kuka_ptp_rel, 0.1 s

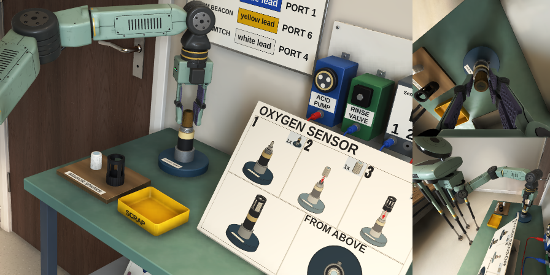R joints -38 109 90 72 72 96 -93, 826 0 140, 0 0 -100, 85 -53 0, 32. Torso joints 619. Base. Camera -187 -857 688, 72 56 -41, 65 -75 11

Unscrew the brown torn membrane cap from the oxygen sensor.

PTP_REL {A1 0.01, A2 -0.52, A3 -0.75, A4 0.02, A5 0.71, A6 0.51, A7 11.02}
